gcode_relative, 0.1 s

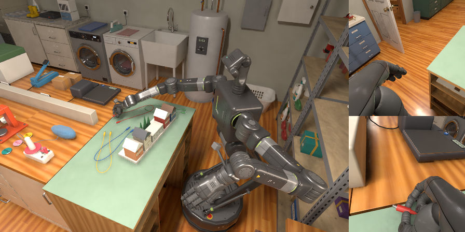R 741 -356 878, 42 21 -88, 44 -90 0, 1, tips 17 35 106, 19 56 108, 7 44 66, -9 40 59, -21 40 53. L 328 471 1132, 21 -35 -91, -86 -50 0, 96, tips 15 12 123, 21 -106 124, 4 -106 125, -13 -107 122, -28 -104 102. Base. Camera 488 897 1865, -12 -77 -63, -99 14 2

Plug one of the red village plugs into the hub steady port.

T1 G91 G1 X0.1 Y0.0 Z3.1 A0.0 B0.0 C0.0 S0.0
T1 M100 (middle) 0.0 0.5 -1.5
T1 M100 (little) -0.3 1.0 -1.0
